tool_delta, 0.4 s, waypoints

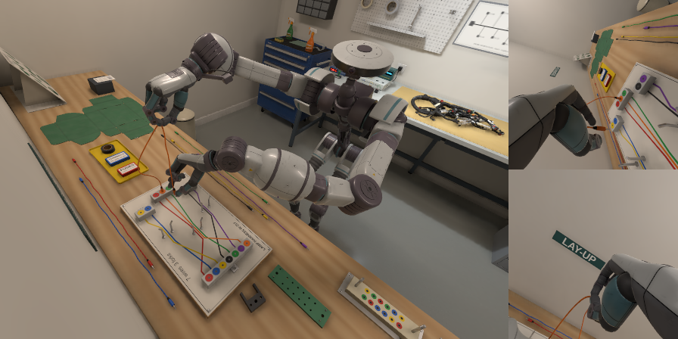R -226 365 555, -29 91 -31, -62 -42 -67, 0, tips 24 50 134, 28 65 136, 9 56 79. L -201 591 530, -50 77 -39, 72 13 -68, 10, tips 22 -37 153, 23 -79 154, 9 -54 93. Base. Camera 777, 7 67 74, 99 -11 0

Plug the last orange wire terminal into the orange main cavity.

R500500501t504523485i505480485m500501500 L498500503500500500493t500494500i501505500m500500500 B500500500
